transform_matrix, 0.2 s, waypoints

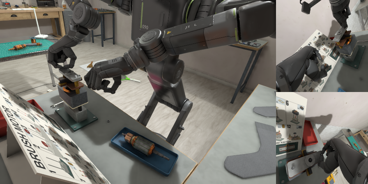R 445 -121 1020, 0 0 -100, 67 -74 0, 0, tips 18 35 106, 19 56 107, 7 44 67, -10 42 60, -22 40 54. L 437 102 1018, 25 -18 -95, -77 55 -31, 10, tips 17 -29 106, 18 -65 108, 6 -43 74, -10 -40 66, -21 -39 59. Base. Camera 694 490 1303, -64 -56 -52, -69 72 6
right matrix: 0.743 0.669 0.002 0.445 0.669 -0.743 -0.003 -0.121 0.000 0.004 -1.000 1.020; gripper: 0.000; thumb: 0.018 0.035 0.106; index: 0.019 0.056 0.107; middle: 0.007 0.044 0.067; ring: -0.010 0.042 0.060; little: -0.022 0.040 0.054
left matrix: -0.580 -0.775 0.253 0.437 -0.815 0.550 -0.181 0.102 0.001 -0.311 -0.950 1.018; gripper: 0.010; thumb: 0.017 -0.029 0.106; index: 0.018 -0.065 0.108; middle: 0.006 -0.043 0.074; ring: -0.010 -0.040 0.066; little: -0.021 -0.039 0.059
base: 0.000 0.000 0.000

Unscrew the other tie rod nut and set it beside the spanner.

right matrix: 0.342 0.940 0.003 0.447 0.940 -0.342 -0.002 -0.121 -0.001 0.003 -1.000 1.019; thumb: 0.019 0.043 0.103; index: 0.020 0.049 0.104; middle: 0.007 0.044 0.064; ring: -0.010 0.043 0.058; little: -0.022 0.041 0.052
left matrix: -0.579 -0.775 0.253 0.438 -0.815 0.550 -0.181 0.102 0.001 -0.311 -0.950 1.018; thumb: 0.017 -0.028 0.106; index: 0.017 -0.064 0.108
